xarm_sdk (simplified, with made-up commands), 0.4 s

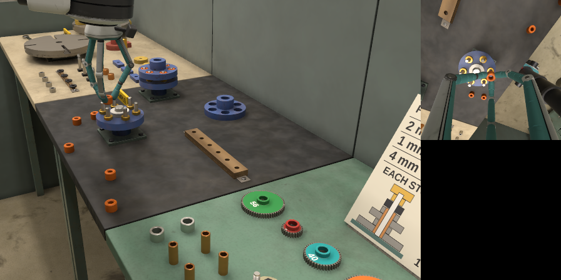R 474 -3 119, -5 -1 -100, -100 0 5, 15, tips 0 -15 198, 13 8 198, -10 7 198. Base. Camera 178 -1050 524, 44 78 -44, 88 -48 1
arm.set_servo_cartesian([474.2, -2.6, 119.1, 177.4, -0.4, -90.2])
arm.set_gripper_position(74)
arm.move_thumb(0.0, -15.1, 197.6)
arm.move_index(12.5, 8.3, 197.9)
arm.move_middle(-9.5, 7.2, 197.8)
base.move(0.0, 0.0, 0.0)

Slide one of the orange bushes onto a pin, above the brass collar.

arm.set_servo_cartesian([473.8, -2.5, 116.2, 178.2, -0.3, -90.2])
arm.set_gripper_position(256)
arm.move_thumb(0.0, 21.2, 181.1)
arm.move_index(-30.6, -22.5, 169.9)
arm.move_middle(32.3, -19.9, 170.2)
base.move(-0.1, 0.1, 0.0)
